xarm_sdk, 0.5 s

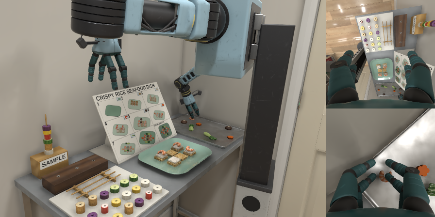R 322 -627 36, -35 -24 -91, -56 83 0, 20, tips 19 -18 131, 19 18 131, -19 18 131, -19 -18 131. L 342 239 390, 0 0 -100, 93 -36 0, 112, tips 19 66 131, 19 -66 131, -19 -66 131, -19 66 131. Base. Camera -134 899 560, 38 -87 -30, -91 -41 4
right.set_servo_cartesian([321.7, -627.0, 35.8, -180.0, -25.0, -146.1])
right.set_gripper_position(151)
right.move_thumb(18.6, -18.2, 130.8)
right.move_index(18.6, 17.8, 131.1)
right.move_middle(-18.6, 17.6, 130.6)
right.move_ring(-18.6, -18.1, 131.3)
left.set_servo_cartesian([341.6, 239.5, 390.3, -180.0, -0.1, 68.8])
left.set_gripper_position(850)
left.move_thumb(18.6, 66.1, 131.0)
left.move_index(18.6, -66.1, 131.0)
left.move_middle(-18.6, -66.2, 131.0)
left.move_ring(-18.6, 66.1, 131.0)
base.move(0.0, 0.0, 0.0)

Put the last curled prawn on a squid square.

right.set_servo_cartesian([320.5, -627.0, 46.4, -180.1, -25.0, -146.0])
right.set_gripper_position(150)
right.move_thumb(18.6, -18.3, 130.8)
right.move_index(18.6, 17.6, 131.1)
right.move_middle(-18.6, 17.7, 130.6)
right.move_ring(-18.6, -18.2, 131.3)
left.set_servo_cartesian([341.2, 239.3, 390.6, -180.0, -0.2, 68.7])
base.move(-0.1, 0.1, 0.0)
